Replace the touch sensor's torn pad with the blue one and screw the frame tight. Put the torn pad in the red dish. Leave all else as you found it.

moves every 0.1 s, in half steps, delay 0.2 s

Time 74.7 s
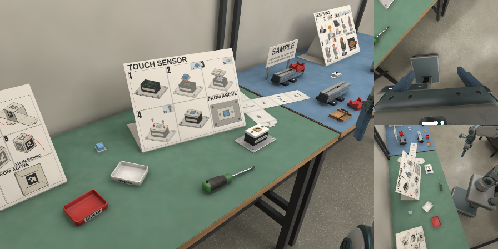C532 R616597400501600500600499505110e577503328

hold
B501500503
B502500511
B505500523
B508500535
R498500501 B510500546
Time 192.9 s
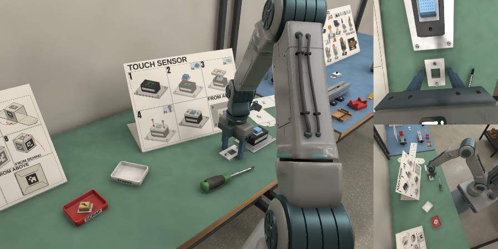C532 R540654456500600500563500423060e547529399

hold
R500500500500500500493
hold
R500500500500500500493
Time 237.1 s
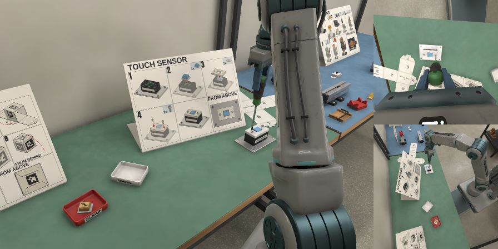C532 R557600472498600501440500420031e540519387

R497498499500386500500
R500498500500386500500
R497498499501386502500
R497498499501388502500
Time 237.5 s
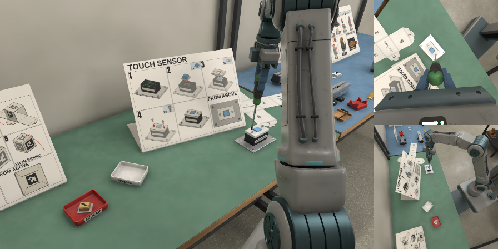C532 R557599471498600499516500401031e545519387

R500498500503388501500
R500498500502386499500
R500498500500386500500
R500498500500386500500
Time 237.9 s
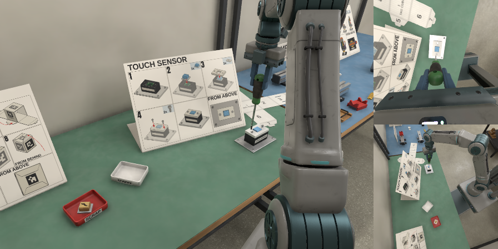C532 R557599471498600498582500443031e549519387

R500498500500386500500
R499498498500386500500e524498497
R497496499500386500500
R500498500501388502500
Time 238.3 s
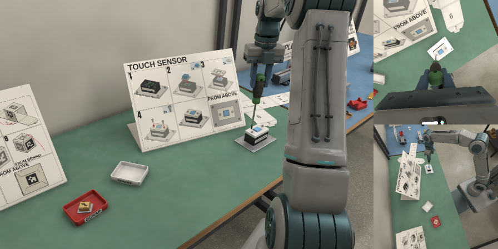C532 R557599471501600498598500520031e552519387

R497498499501388502500
R499498498500390500500
R500498500500396500500
R498498501500420500500
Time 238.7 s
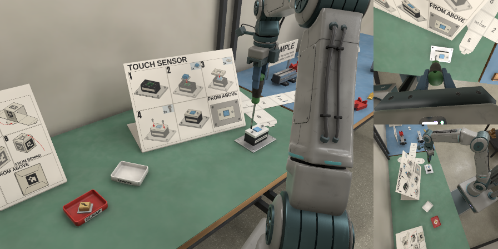C532 R557598471502600499554500584031e557519387

R498498501501448502500
R500498500501474502500
hold
R500500500
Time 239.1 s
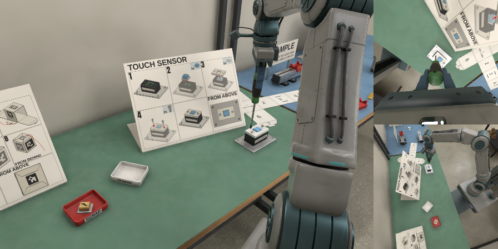C532 R557598471502600499507500600031e560519386

hold
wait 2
R503504501500506500500
R507508500500512500500
R509510499500514500500
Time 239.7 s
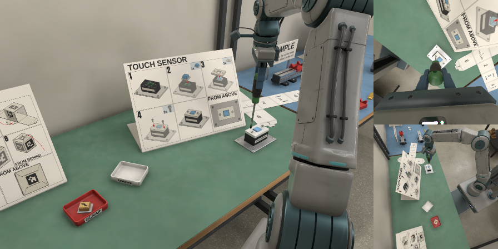C532 R557598471502600500505500600031e560519386

R506508499500512500500
R503510498499508498500
R500512500
R500514500
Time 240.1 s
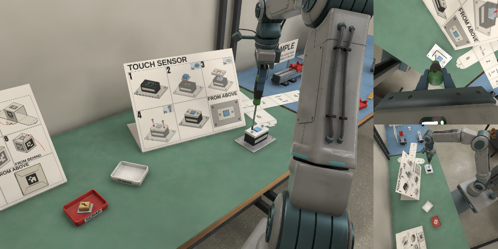C532 R558600471502600500514500599031e560519386

R500512500500504500500
R502508499500526500500
R500508500500554500500
R500508500500586500500
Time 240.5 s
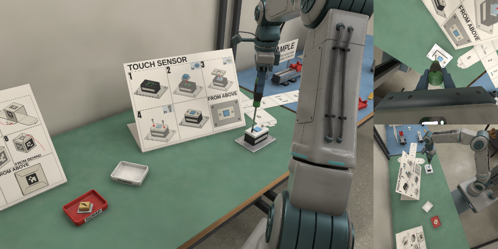C532 R558602471502600499516500599031e560519387

R500508500499608498500
R498508501499618498500e484504505
R498508501499620498500
R500508500500622500500
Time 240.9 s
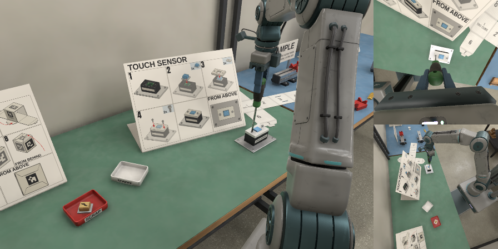C532 R558602471501600499564500577031e557519387

R500508500500622500500
R500508500500622500500
R501508502500620500500
R501508502500622500500
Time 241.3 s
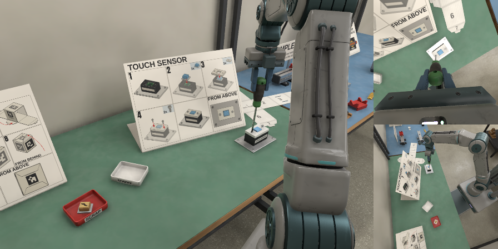C532 R558602471500600498600500503031e553519388

R499508503500622500500
R498508501499622498500
R498508501500622500500
R500508500500620500500
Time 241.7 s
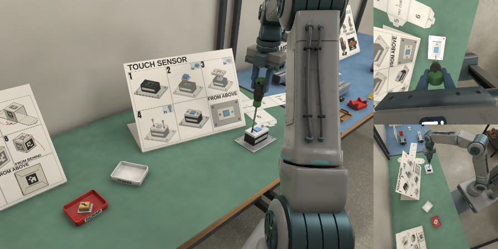C532 R558602471498600499568500427031e548519388

R500508500500614500500
R500508500498590501500
R500508500498564501500e494500501
R500508500500536500500
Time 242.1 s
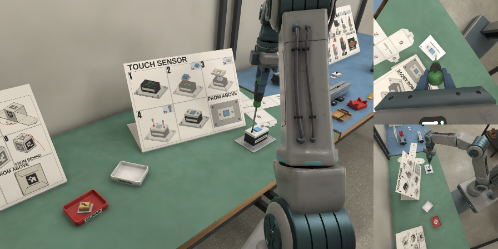C532 R558602471498600501495501400031e543519387

hold
hold
hold
R501506502500490500500
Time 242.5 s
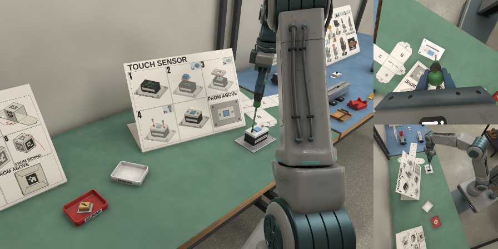C532 R558602471498600502468501405032e543519387

R501502502500476500500
R500490500500478500500
R502480499500486500500
R503480501500472500500
